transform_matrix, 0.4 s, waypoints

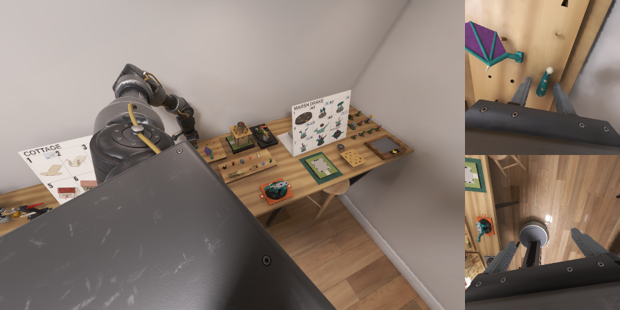R 513 -279 449, 0 0 -100, 0 -100 0, 110. L 305 684 32, 0 0 -100, 31 95 0, 44. Base. Head 50 53. Camera 97 58 760, 39 47 -80, 77 -64 0
right matrix: 1.000 0.000 0.000 0.513 0.000 -1.000 0.000 -0.279 0.000 0.000 -1.000 0.449; gripper: 0.110
left matrix: -0.950 0.313 -0.001 0.305 0.313 0.950 0.003 0.684 0.002 0.002 -1.000 0.032; gripper: 0.044
base: 0.000 0.000 0.000
head: 0.880 0.919

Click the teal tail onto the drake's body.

right matrix: 1.000 0.001 0.000 0.513 0.001 -1.000 0.000 -0.280 0.000 0.000 -1.000 0.449
left matrix: -0.947 0.322 0.000 0.306 0.322 0.947 0.002 0.684 0.001 0.002 -1.000 0.032; gripper: 0.004
